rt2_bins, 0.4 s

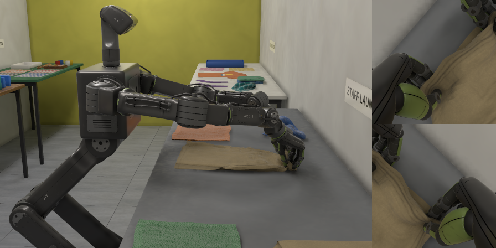R 666 -71 28, 1 16 -99, 93 37 7, 1, tips 15 35 125, 20 51 126, 6 52 127, -13 50 122, -28 48 109. L 654 71 16, -3 -4 -100, -95 30 2, 0, tips 18 -49 119, 22 -63 125, 4 -58 124, -12 -56 122, -28 -59 109. Base. Camera 435 -1586 539, -9 97 -24, 100 9 -1

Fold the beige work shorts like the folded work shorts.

0 128 128 128 128 128 128 255 128 128 128 128 128 128 128 128 128 128 128 128 128 128 128 125 129 128 128 128 128 255 128 127 128 128 130 128 128 129 128 128 128 128 128 129 128 128 128 128
